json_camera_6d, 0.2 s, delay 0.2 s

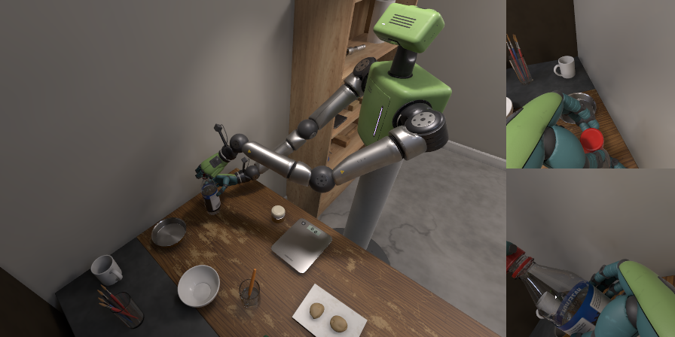R -191 102 1244, -51 64 -57, -86 -31 41, 61, tips 15 8 125, 21 84 125, 4 84 125, -13 83 121, -28 83 109. L -204 12 1147, -35 34 87, 72 -50 48, 27, tips 14 -25 124, 23 -66 125, 7 -69 126, -10 -43 56, -22 -42 50. Camera 1012, -5 -74 -67
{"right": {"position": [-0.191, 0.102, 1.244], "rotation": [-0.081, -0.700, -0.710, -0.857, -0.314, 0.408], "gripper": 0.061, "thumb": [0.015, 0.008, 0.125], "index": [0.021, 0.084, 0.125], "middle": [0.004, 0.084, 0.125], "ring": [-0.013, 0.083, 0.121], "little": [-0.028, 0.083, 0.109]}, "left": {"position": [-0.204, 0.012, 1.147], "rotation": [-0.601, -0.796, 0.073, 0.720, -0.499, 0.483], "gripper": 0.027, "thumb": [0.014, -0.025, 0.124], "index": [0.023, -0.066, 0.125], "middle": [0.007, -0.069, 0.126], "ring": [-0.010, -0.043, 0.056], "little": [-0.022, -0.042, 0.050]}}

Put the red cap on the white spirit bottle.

{"right": {"position": [-0.191, 0.102, 1.244], "rotation": [-0.082, -0.700, -0.710, -0.857, -0.315, 0.409], "gripper": 0.047, "thumb": [0.015, 0.033, 0.122], "index": [0.021, 0.070, 0.124], "middle": [0.004, 0.078, 0.124], "ring": [-0.013, 0.079, 0.121], "little": [-0.028, 0.083, 0.109]}, "left": {"position": [-0.204, 0.016, 1.151], "rotation": [-0.601, -0.796, 0.073, 0.720, -0.499, 0.483], "gripper": 0.012, "thumb": [0.015, -0.043, 0.119], "index": [0.022, -0.059, 0.123], "middle": [0.007, -0.059, 0.122], "ring": [-0.010, -0.043, 0.056], "little": [-0.022, -0.041, 0.051]}}
